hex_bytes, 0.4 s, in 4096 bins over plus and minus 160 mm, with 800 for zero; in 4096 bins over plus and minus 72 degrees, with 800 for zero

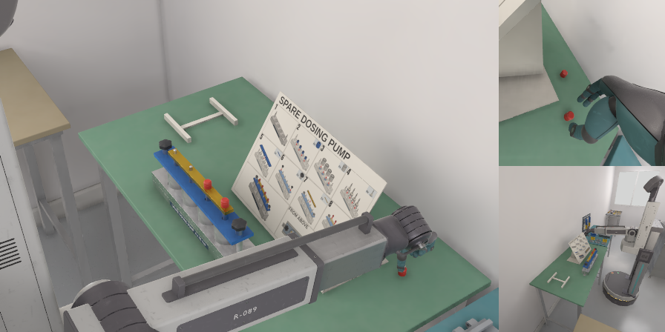R 344 1164 1112, 0 100 1, 44 -1 90, 44, tips 15 18 122, 24 77 123, 6 77 123, -9 31 78, -18 32 70. Base. Camera 1220, -1 63 78, 100 1 0

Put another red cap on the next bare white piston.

7FE80685B800800800873800800800800800800800800800800800800800800800800800800
